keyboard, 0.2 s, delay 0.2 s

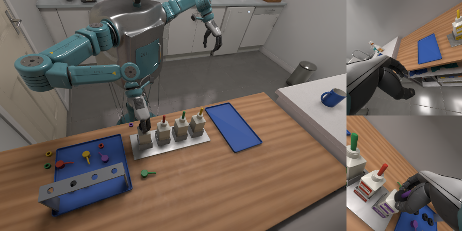R -72 554 425, 0 100 0, 39 1 -92, 31, tips 15 23 124, 24 68 125, 6 69 125. L 258 431 932, 0 100 0, -82 0 58, 46, tips 15 -16 124, 23 -77 125, 6 -77 126. Base. Camera 710, 7 75 66, 100 -10 0

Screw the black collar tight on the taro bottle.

R> d1 f1 q10 z3 thumb 0 -3 0 index 0 3 0 middle 0 3 0 L> x1
